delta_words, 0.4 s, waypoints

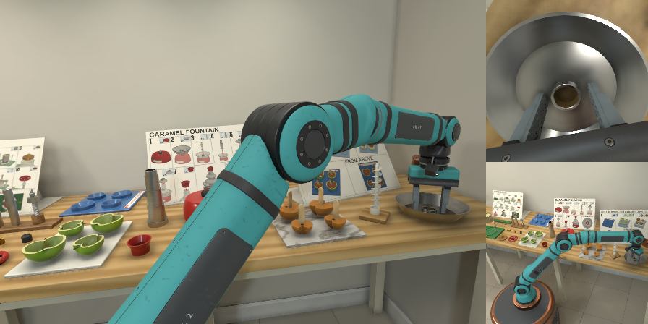R 531 319 690, 0 100 0, -90 0 44, 54. Base. Camera 337, -1 21 98, 100 6 0

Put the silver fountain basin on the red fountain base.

R up 4 close 28 B500500500
